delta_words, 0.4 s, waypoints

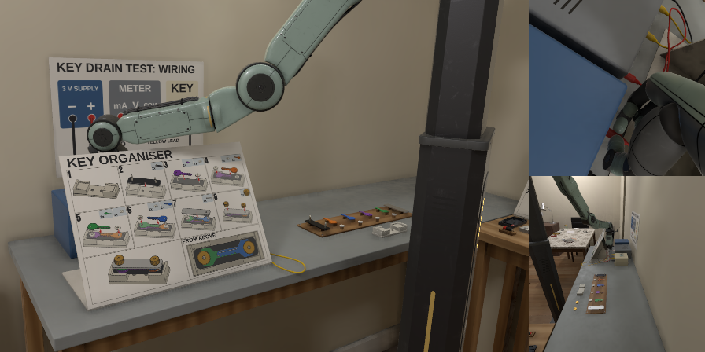R -331 426 1070, -38 90 -20, 79 43 44, 0, tips 23 43 129, 25 66 131, 8 55 76, -13 51 67. Base. Camera 1265, 1 23 97, 100 -3 0

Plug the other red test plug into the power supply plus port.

R left 5 down 1 away 9t504523486i504479485m500500500r500500500
